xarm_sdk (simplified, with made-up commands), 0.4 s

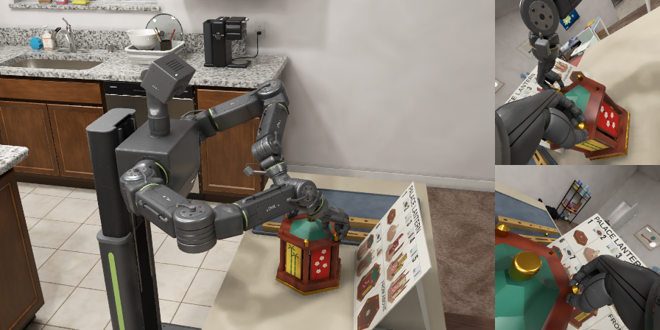R 608 -143 172, 10 5 -99, 86 50 11, 9, tips 13 28 104, 20 49 106, 5 49 106, -8 35 50, -18 34 45. L 459 -58 176, 7 -3 -100, -77 64 -8, 10, tips 12 -27 104, 20 -49 105, 5 -50 105, -8 -36 48, -18 -35 44. Base. Camera 678 -1396 979, -22 88 -43, 97 24 -2
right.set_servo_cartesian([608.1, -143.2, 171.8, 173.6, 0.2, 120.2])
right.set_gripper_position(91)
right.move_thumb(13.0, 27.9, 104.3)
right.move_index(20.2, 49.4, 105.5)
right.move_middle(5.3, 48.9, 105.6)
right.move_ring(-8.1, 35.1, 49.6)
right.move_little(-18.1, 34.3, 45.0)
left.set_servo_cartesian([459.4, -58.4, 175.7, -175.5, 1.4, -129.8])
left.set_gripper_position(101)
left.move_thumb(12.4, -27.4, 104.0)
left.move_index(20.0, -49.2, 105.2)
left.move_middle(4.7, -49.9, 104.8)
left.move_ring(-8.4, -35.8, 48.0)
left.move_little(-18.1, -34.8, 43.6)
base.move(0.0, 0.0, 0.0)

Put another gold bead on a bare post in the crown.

right.set_gripper_position(151)
right.move_thumb(12.8, 24.6, 104.5)
right.move_index(20.5, 52.7, 105.8)
right.move_middle(5.3, 52.6, 105.9)
right.move_ring(-8.3, 35.2, 49.4)
right.move_little(-17.9, 34.3, 45.1)
left.set_servo_cartesian([459.4, -58.3, 175.8, -175.5, 1.4, -129.7])
left.set_gripper_position(162)
left.move_thumb(12.2, -24.4, 104.2)
left.move_index(20.2, -53.0, 105.4)
left.move_middle(4.7, -53.4, 105.3)
left.move_ring(-8.4, -36.0, 48.0)
left.move_little(-17.8, -34.8, 43.5)
base.move(0.1, -0.1, 0.0)
